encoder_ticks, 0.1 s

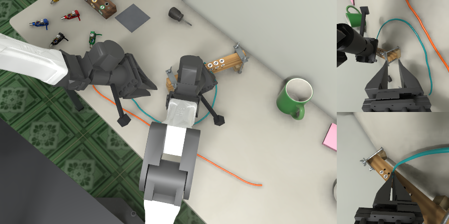R joints 27 57 82 -17 103 -43, 651 -71 49, 84 18 -51, -52 53 -66, 2. L joints 27 25 122 -14 90 86, 479 31 103, 66 -35 -67, -56 37 -74, 29. Camera 177 -268 941, 31 24 -92, 62 -79 0
2358,2698,2975,1857,3217,1560,2,2360,2331,3431,1884,3066,3027,29

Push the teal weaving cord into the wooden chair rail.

2364,2694,2975,1855,3213,1560,0,2360,2331,3431,1884,3066,3027,29
